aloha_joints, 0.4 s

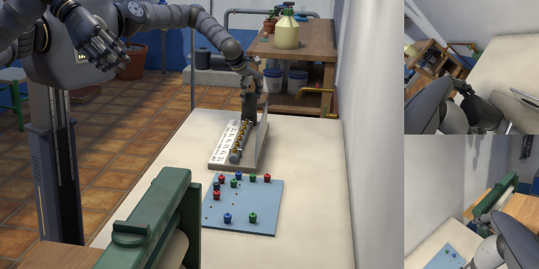R joints 69 62 -31 124 -115 91 -74, 528 -252 449, 43 61 -67, 76 -65 -11, 96, tips 15 -12 123, 21 106 124, 4 106 125, -13 107 122, -28 104 102. L joints 42 85 -58 116 47 -95 118, 401 518 132, 0 0 -100, -9 -100 0, 65, tips 15 -7 124, 24 -87 126, 7 -87 126, -10 -40 66, -21 -39 60. Torso joints 784. Base. Camera 1359 -1049 696, -56 74 -36, 80 61 1
[0.738, 1.489, -1.020, 2.025, 0.813, -1.652, 2.064, 0.68, 0.015, -0.007, 0.124, 0.024, -0.087, 0.126, 0.007, -0.087, 0.126, -0.010, -0.040, 0.066, -0.021, -0.039, 0.060, 1.204, 1.080, -0.537, 2.158, -2.011, 1.589, -1.285, 1.00, 0.015, -0.012, 0.123, 0.021, 0.106, 0.124, 0.004, 0.106, 0.125, -0.013, 0.107, 0.122, -0.028, 0.104, 0.102, 0.784, 0.000, 0.000, 0.000]

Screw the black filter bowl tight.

[0.738, 1.489, -1.020, 2.024, 0.815, -1.651, 2.060, 0.58, 0.015, -0.012, 0.124, 0.024, -0.083, 0.126, 0.007, -0.081, 0.126, -0.010, -0.040, 0.066, -0.022, -0.039, 0.059, 1.203, 1.081, -0.537, 2.158, -2.011, 1.589, -1.285, 1.00, 0.015, -0.012, 0.123, 0.021, 0.106, 0.124, 0.004, 0.106, 0.125, -0.013, 0.107, 0.122, -0.028, 0.104, 0.102, 0.784, 0.000, 0.000, 0.000]
